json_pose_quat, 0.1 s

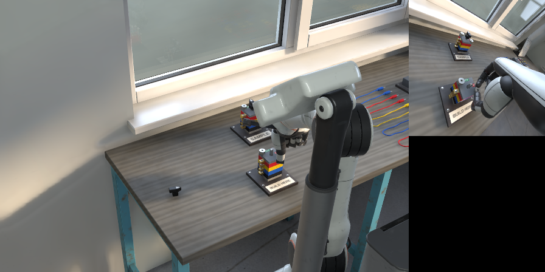R 499 -234 95, 3 -3 -100, 68 -73 5, 3, tips 20 49 154, 26 83 157, 9 64 89, -14 61 80, -31 59 72. Base. Camera -514 642 1128, 70 -41 -59, -50 -86 0
{"arm": {"position": [0.499, -0.234, 0.095], "rotation": [0.022, 0.930, 0.366, 0.008], "gripper": 0.003, "thumb": [0.020, 0.049, 0.154], "index": [0.026, 0.083, 0.157], "middle": [0.009, 0.064, 0.089], "ring": [-0.014, 0.061, 0.080], "little": [-0.031, 0.059, 0.072]}, "base": [0.000, 0.000, 0.000]}

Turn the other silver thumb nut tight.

{"arm": {"position": [0.499, -0.234, 0.094], "rotation": [0.024, 0.938, 0.346, 0.004], "gripper": 0.000, "thumb": [0.028, 0.063, 0.148], "index": [0.029, 0.067, 0.148], "ring": [-0.014, 0.062, 0.079]}}
